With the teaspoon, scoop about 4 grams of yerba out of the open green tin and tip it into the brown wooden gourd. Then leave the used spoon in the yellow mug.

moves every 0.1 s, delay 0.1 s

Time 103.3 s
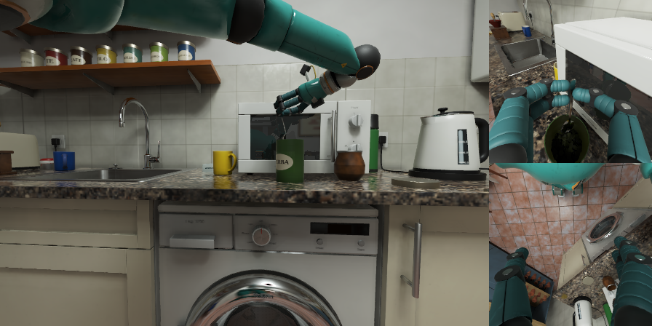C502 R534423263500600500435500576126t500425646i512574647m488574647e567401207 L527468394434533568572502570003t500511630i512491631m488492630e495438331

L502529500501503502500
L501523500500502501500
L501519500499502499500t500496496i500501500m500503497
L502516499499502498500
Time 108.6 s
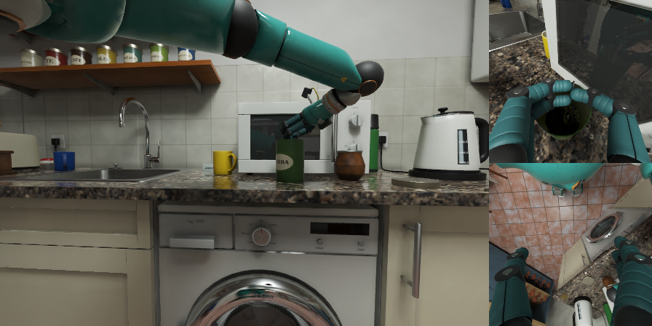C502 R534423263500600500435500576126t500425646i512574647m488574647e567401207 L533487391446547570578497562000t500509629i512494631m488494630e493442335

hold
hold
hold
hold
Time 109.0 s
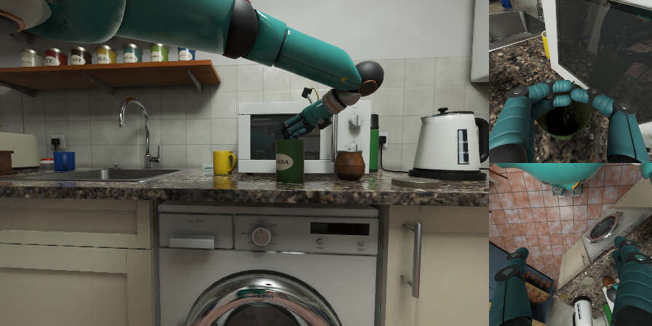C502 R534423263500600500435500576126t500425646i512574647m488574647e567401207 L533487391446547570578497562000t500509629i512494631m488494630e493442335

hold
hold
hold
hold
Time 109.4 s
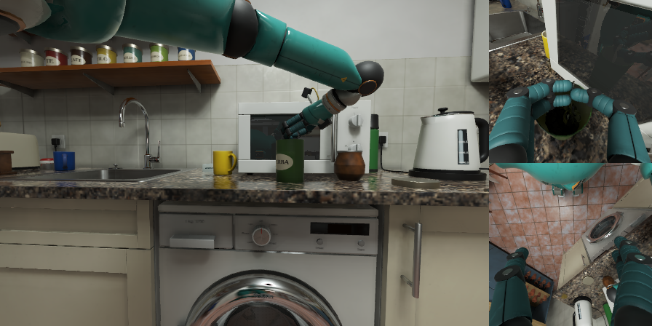C502 R534423263500600500435500576126t500425646i512574647m488574647e567401207 L533487391446547570578497562000t500509629i512494631m488494630e493442335

hold
hold
hold
hold
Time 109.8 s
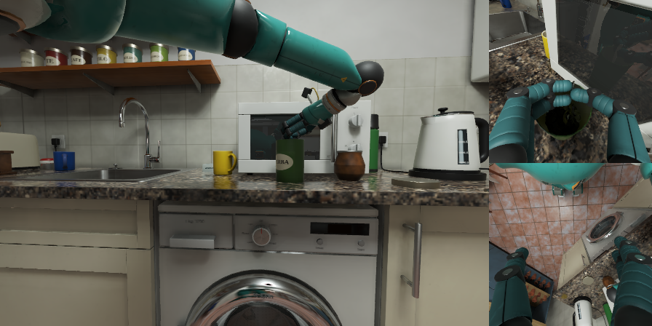C502 R534423263500600500435500576126t500425646i512574647m488574647e567401207 L533487391446547570578497562000t500509629i512494631m488494630e493442335

hold
hold
hold
hold
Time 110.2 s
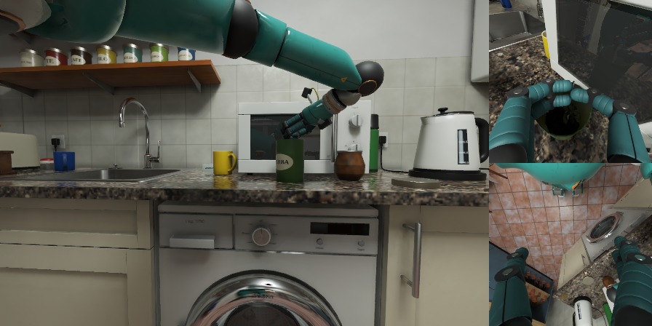C502 R534423263500600500435500576126t500425646i512574647m488574647e567401207 L533487391446547570578497562000t500509629i512494631m488494630e493442335

hold
hold
hold
hold
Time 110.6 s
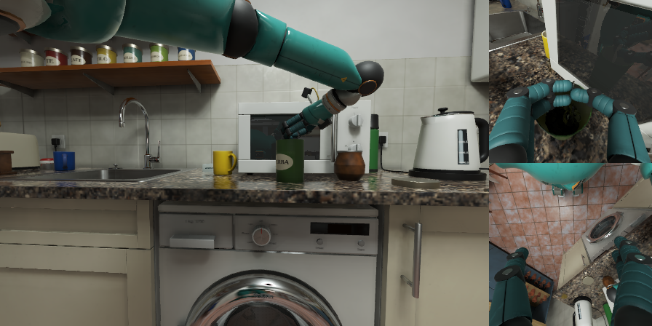C502 R534423263500600500435500576126t500425646i512574647m488574647e567401207 L533487391446547570578497562000t500509629i512494631m488494630e493442335

hold
hold
hold
hold
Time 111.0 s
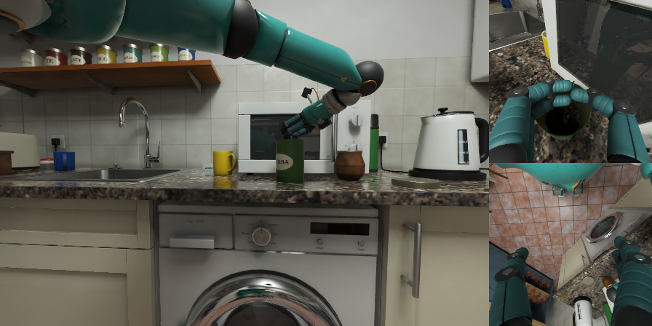C502 R534423263500600500435500576126t500425646i512574647m488574647e567401207 L533487391446547570578497562000t500509629i512494631m488494630e493442335

hold
hold
hold
hold
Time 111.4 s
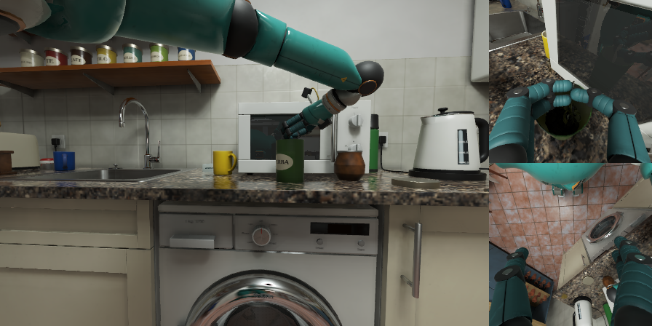C502 R534423263500600500435500576126t500425646i512574647m488574647e567401207 L533487391446547570578497562000t500509629i512494631m488494630e493442335

hold
hold
hold
hold
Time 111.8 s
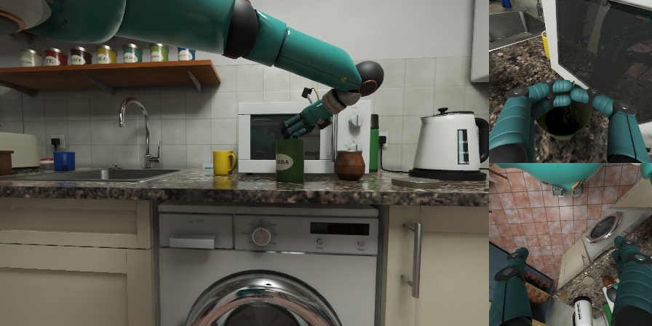C502 R534423263500600500435500576126t500425646i512574647m488574647e567401207 L533487391446547570578497562000t500509628i512494631m488494630e493442335

hold
hold
hold
hold
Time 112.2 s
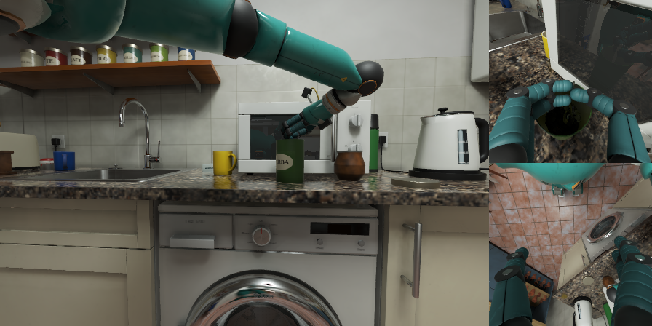C502 R534423263500600500435500576126t500425646i512574647m488574647e567401207 L533487391446547570578497562000t500509628i512494631m488494630e493442335

hold
L500497500
L500494500
L500490500
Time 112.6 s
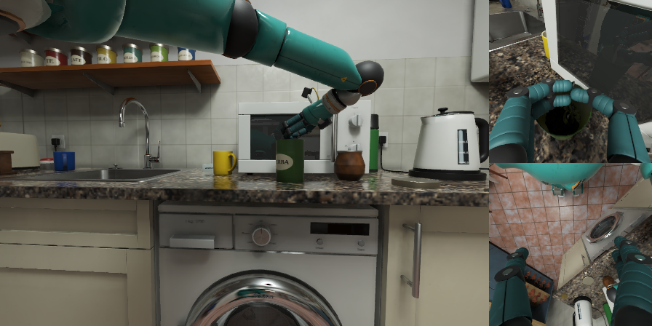C502 R534423263500600500435500576126t500425646i512574647m488574647e567401207 L533486391446547570578497562000t500509628i512494631m488494630e493442334

L500487500
L500483500
L499480500
L499478500
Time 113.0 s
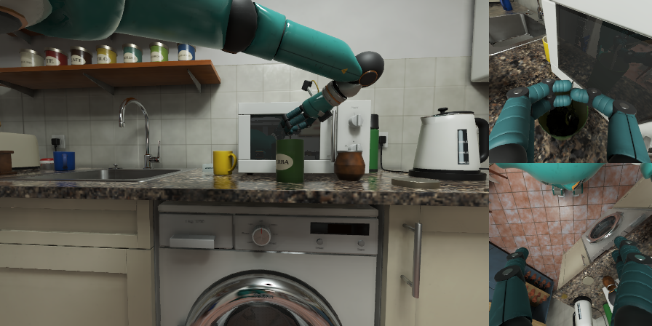C502 R534423263500600500435500576126t500425646i512574647m488574647e567401207 L533481391446547570578497562000t500509628i512494631m488494630e492440334

L500476500
L500475500
L500474499
L500474499
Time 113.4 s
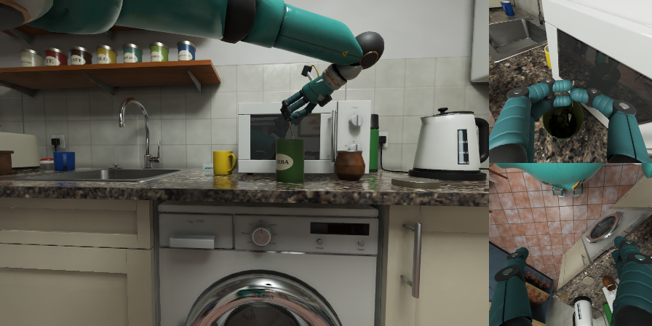C502 R534423263500600500435500576126t500425646i512574647m488574647e567401207 L533472391446547570578497562000t500509628i512494631m488494630e492436332

L500475500
L500478500
L500482500
L500486500
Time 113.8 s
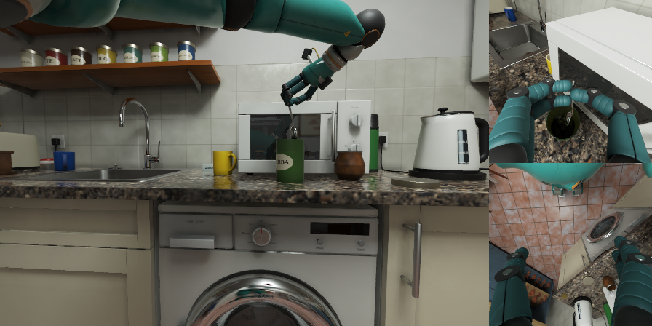C502 R534423263500600500435500576126t500425646i512574647m488574647e567401207 L533461391446547570578497562000t500508628i512494631m488494630e492432330

L500490500
L500495500
hold
hold
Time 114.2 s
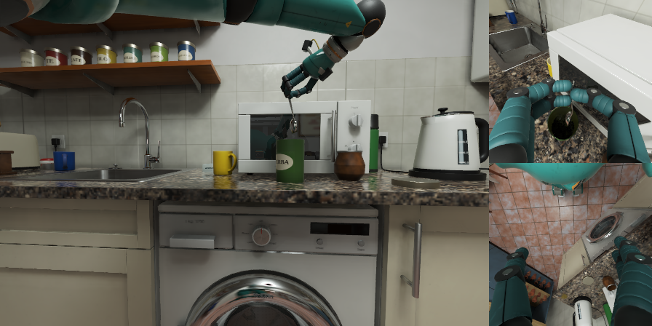C502 R534423263500600500435500576126t500425646i512574647m488574647e567401207 L533455391446547570578497562000t500508628i512494631m488495630e492431328

hold
hold
hold
hold
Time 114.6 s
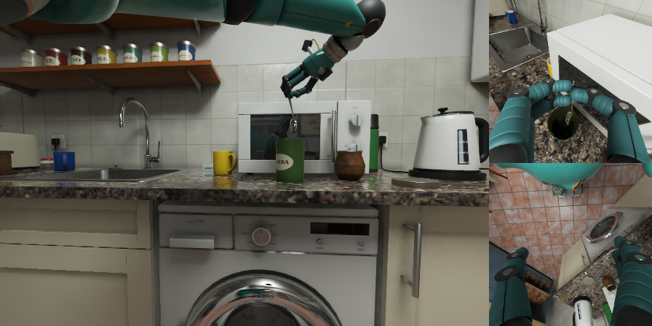C502 R534423263500600500435500576126t500425646i512574647m488574647e567401207 L533455391446546570578497562000t500508628i512494631m488495630e492431328

hold
hold
hold
hold
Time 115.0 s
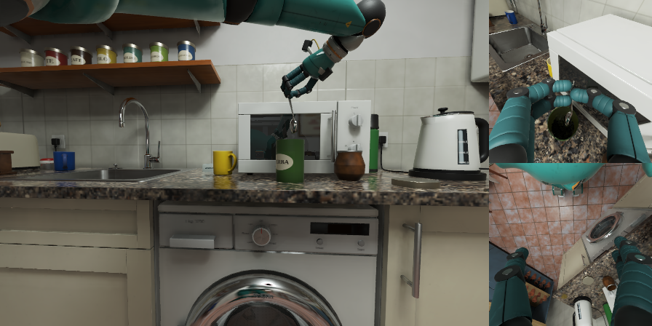C502 R534423263500600500435500576126t500425646i512574647m488574647e567401207 L533455391446546570578497562000t500508628i512494631m488495630e492431328

hold
hold
hold
hold
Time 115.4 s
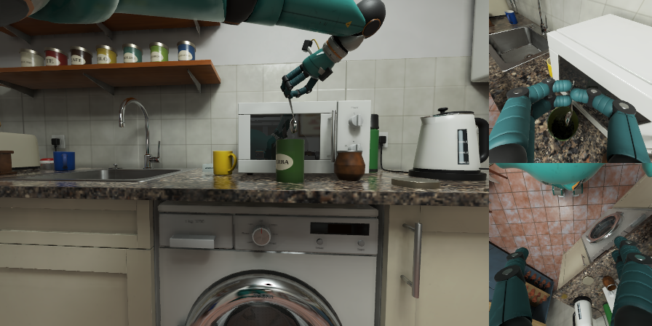C502 R534423263500600500435500576126t500425646i512574647m488574647e567401207 L533455391446546570578497562000t500508628i512494631m488495630e492431328

hold
hold
hold
hold
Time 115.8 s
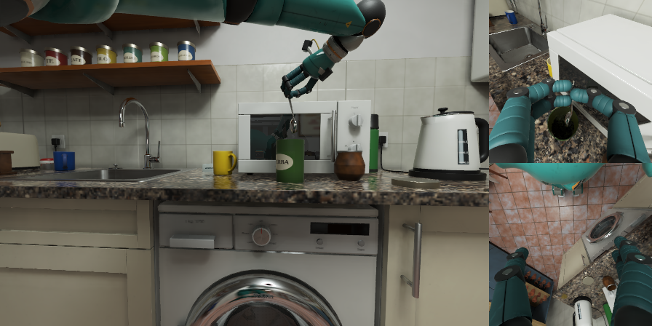C502 R534423263500600500435500576126t500425646i512574647m488574647e567401207 L533455391446546570578497562000t500508628i512494631m488495630e492431328

hold
hold
hold
hold
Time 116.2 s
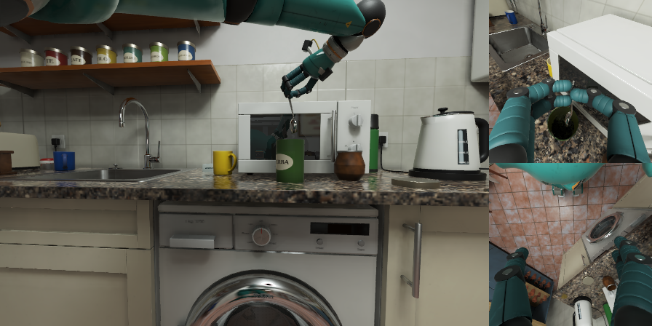C502 R534423263500600500435500576126t500425646i512574647m488574647e567401207 L533455391446546570578497562000t500508628i512494631m488495630e492431328

hold
hold
hold
hold
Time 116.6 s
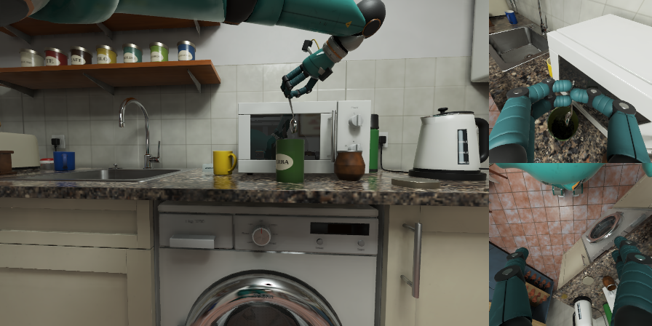C502 R534423263500600500435500576126t500425646i512574647m488574647e567401207 L533455391446546570578497562000t500508628i512494631m488495630e492431328

hold
hold
hold
hold
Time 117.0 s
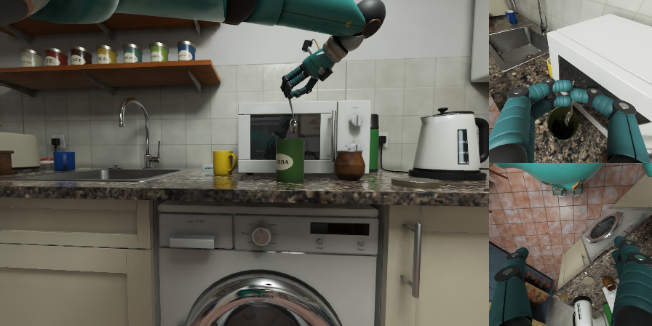C502 R534423263500600500435500576126t500425646i512574647m488574647e567401207 L533455391446546570578497562000t500508628i512494631m488495630e492431328

hold
hold
hold
hold
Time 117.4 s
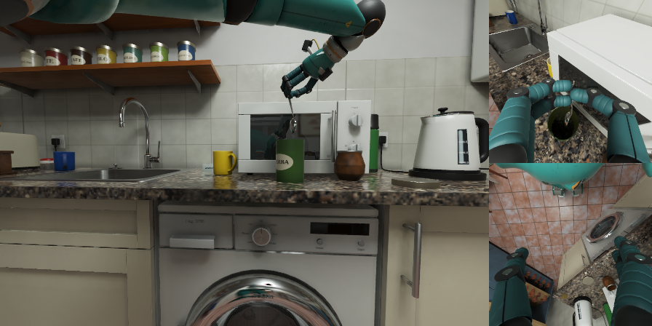C502 R534423263500600500435500576126t500425646i512574647m488574647e567401207 L533455391446546570578497562000t500508628i512494631m488495630e492431328

hold
hold
hold
hold
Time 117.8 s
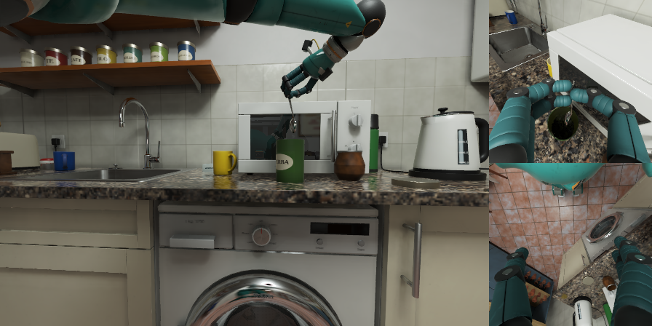C502 R534423263500600500435500576126t500425646i512574647m488574647e567401207 L533455391446546570578497562000t500508628i512494631m488495630e492431328

hold
hold
hold
L492500498
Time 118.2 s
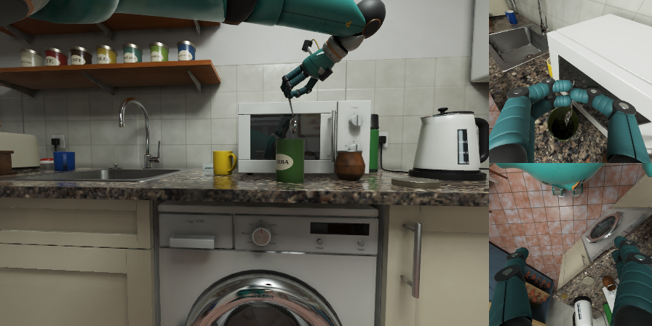C502 R534423263500600500435500576126t500425646i512574647m488574647e567401207 L533455391446546570578497562000t500508628i512494631m488495630e492431328

L483500496
L477500496499500500500
L476502496e473491505
L474505496
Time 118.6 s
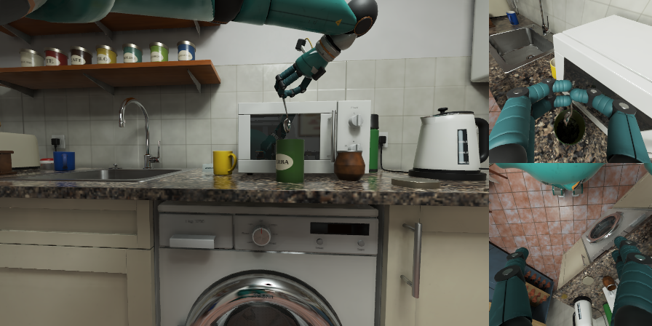C502 R534423263500600500435500576126t500425646i512574647m488574647e567401207 L526455390446547570579497562000t500508628i512494631m488495630e485429331

L471508495499499499500
L468515495498498499500
L468522496498497498500
L471528498497496498500
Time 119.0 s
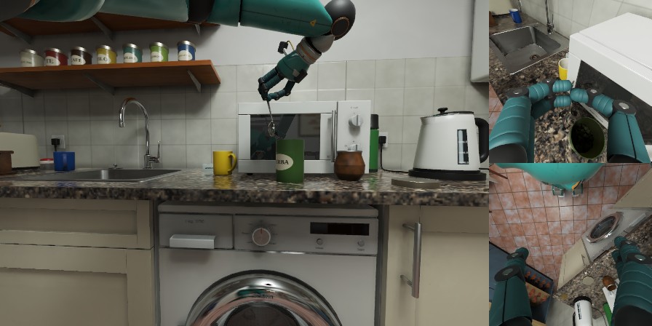C502 R534423263500600500435500576126t500425646i512574647m488574647e567401207 L515458388446548570578497562000t500508628i512494631m488495630e471427334

L475532499497496498500
L479535500496496497500
L481537501495495496500
L484533502495495495500
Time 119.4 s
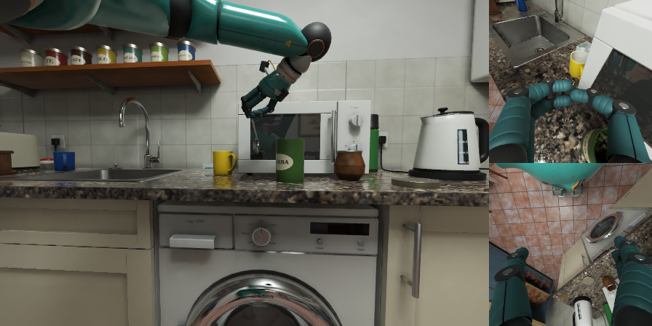C502 R534423263500600500435500576126t500425646i512574647m488574647e567401207 L502473387444553564574497567000t500508628i512494631m488495630e461432339

L487529504494494493500e489508504
L487526505493492491500
L486523505492491489500
L485520504492491487500
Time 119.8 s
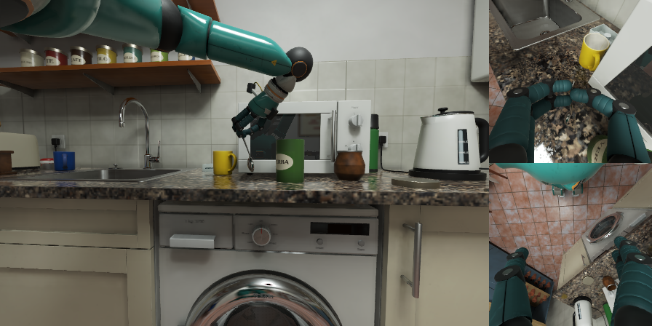C502 R534423263500600500435500576126t500425646i512574647m488574647e567401207 L496485388444562555568497573000t500508628i512494631m488495630e456436341

L485516504493492486500
L484513502494492486500
L484512501494492485500
L484512500495492483500
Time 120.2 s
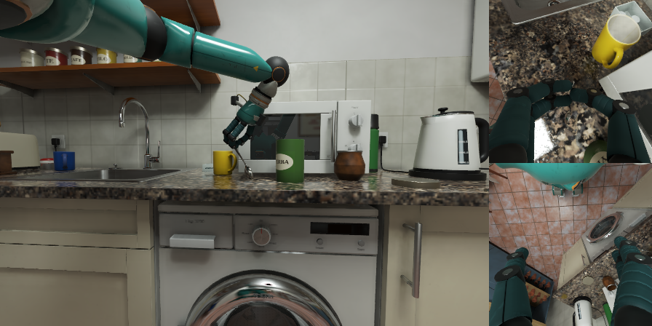C502 R534423263500600500435500576126t500425646i512574647m488574647e567401207 L489495389453579539555492583000t500508628i512494631m488495630e446440342

L483513498496492482500
L484513497497493482500
L485514498497494482500
L487515497497494482500
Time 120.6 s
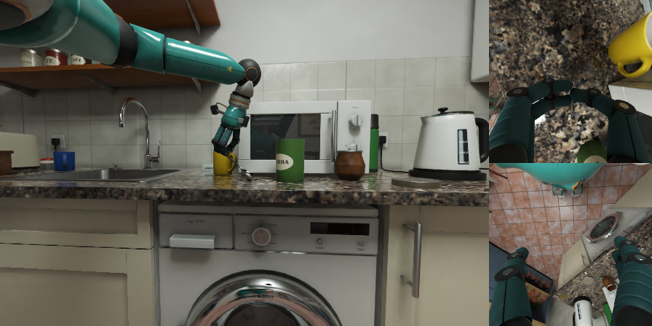C502 R534423263500600500435500576126t500425646i512574647m488574647e567401207 L483500388469591529544486589000t500508628i512494631m488495630e431445339

L487515497498494482500
L488515497499495481500
L490516497499496481500
L493515497499497483500
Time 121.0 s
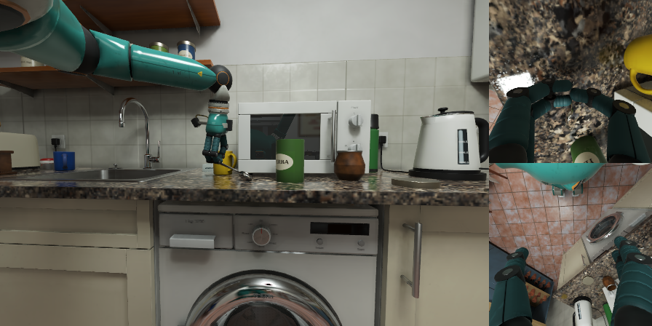C502 R534423263500600500435500576126t500425646i512574647m488574647e567401207 L477508387497597524529478593000t500508628i512494631m488495630e415451334

L494513498500498485500
L495513498501499487500e479515486
L496512499501499488500t500497498i500502499m500502500
L498510500501499489500
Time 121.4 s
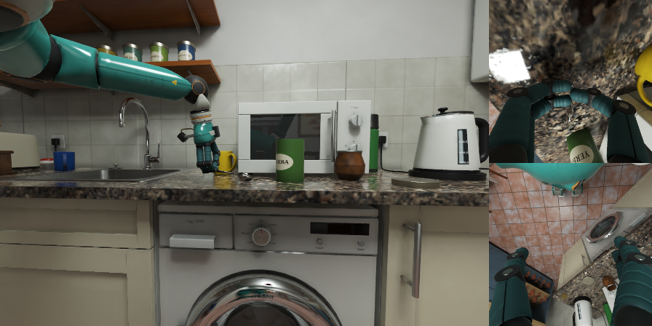C502 R534423263500600500435500576126t500425646i512574647m488574647e567401207 L475514386518595524520472594000t500508628i512493631m488495630e404457327

L498509500501500491500t500498498m500501499
L499506500t500499500i500501500m500501500
L499502500500500498500t500501500i500499500m500499499
L500500500t500502500i500498500m500498500
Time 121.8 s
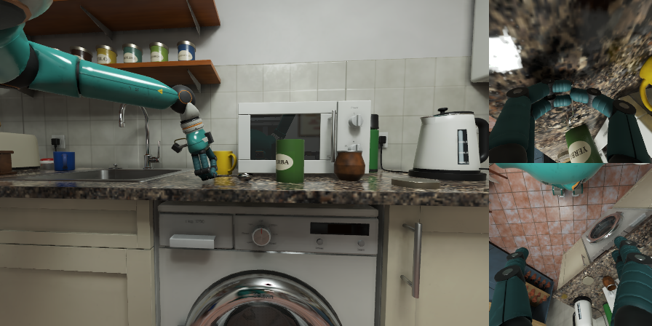C502 R534423263500600500435500576126t500425646i512574647m488574647e567401207 L475517386530592525515469594000t500508628i512493631m488494630e399461323

Lt500504500i500496500m500496500
Lt500505500i500495500m500495500
Lt500509501i500490500m500489500
Li500491499
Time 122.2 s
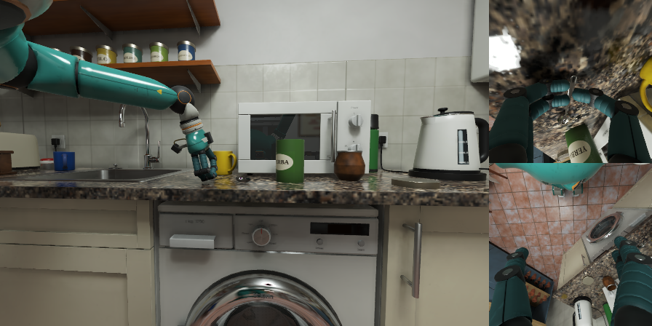C502 R534423263500600500435500576126t500425646i512574647m488574647e567401207 L474518386531592525515469594004t500512628i512490631m488491630e399461323

hold
hold
Li500499500
hold
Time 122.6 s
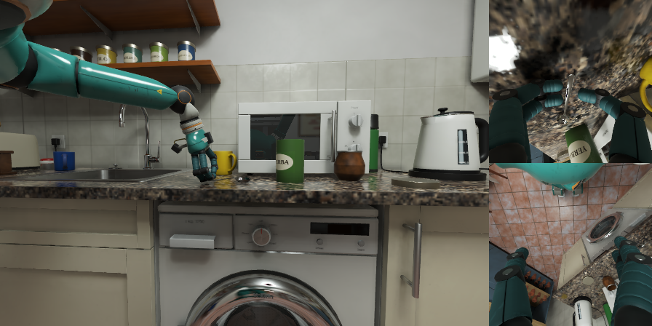C502 R534423263500600500435500576126t500425646i512574647m488574647e567401207 L474518386531592525515469594019t500519629i512482630m488483630e399461323

L500500500499500501500
L500498500495500505500
L501496501490499509500
L502495501488498511500
L502495501488498512500
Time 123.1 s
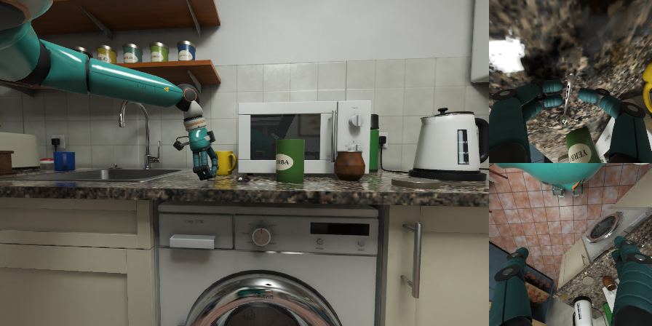C502 R534423263500600500435500576126t500425646i512574647m488574647e567401207 L474517386524595518516477596021t500519629i512481631m488482630e403458326

L501495501488499512500
L502495501489499510500
L502497501493499506500
hold
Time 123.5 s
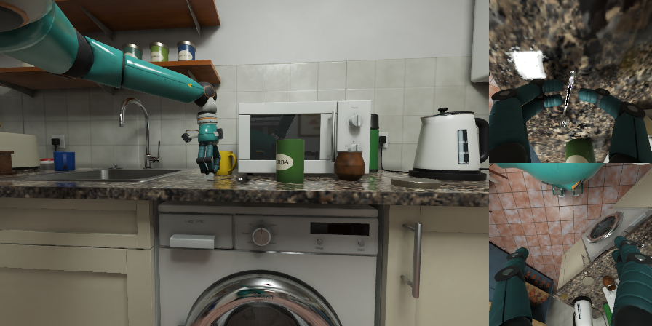C502 R534423263500600500435500576126t500425646i512574647m488574647e567401207 L475515386509600503516496599021t500519629i512481631m488482630e415452334

hold
L499500499
hold
L500501500500501500500
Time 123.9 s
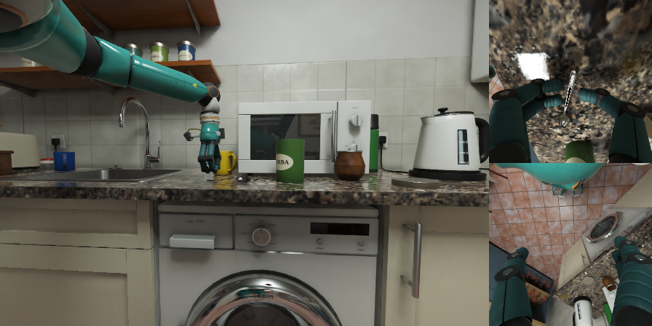C502 R534423263500600500435500576126t500425646i512574647m488574647e567401207 L475514386505600499516500599021t500519629i512481631m488482630e417451335

L500506501501508501500
L499511501501514502500
L500512500500510502500
L500511500
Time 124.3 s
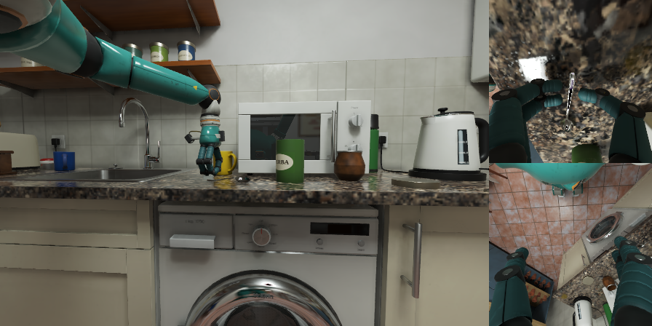C502 R534423263500600500435500576126t500425646i512574647m488574647e567401207 L474517386504600499527500596021t500519629i512481631m488482630e418451335

L500510500
L500508500
L500506500
L500505500
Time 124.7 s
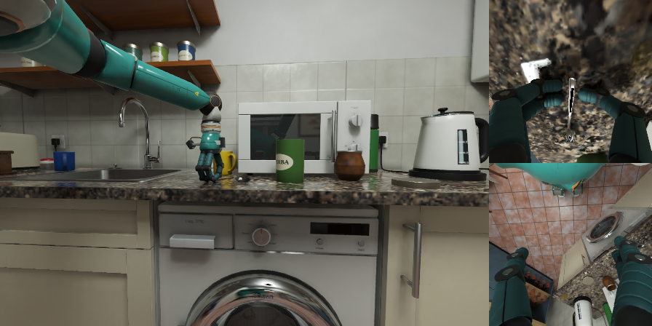C502 R534423263500600500435500576126t500425646i512574647m488574647e567401207 L474521386503600499529500596021t500519629i512481630m488482630e419451336

hold
Lm500499501
Lt500501501i500499502
hold
Lt500496501i500503502m500503501
Lm500504501
Lt500496501
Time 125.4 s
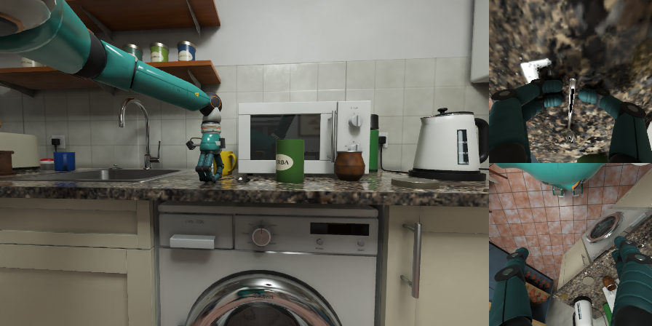C502 R534423263500600500435500576126t500425646i512574647m488574647e567401207 L474521386503600499529500596020t500519629i512482629m488482630e419451336

Lt500497500i500499501m500505500
Lt500497500m500505500
Lm500505500
Lt500497501m500504501
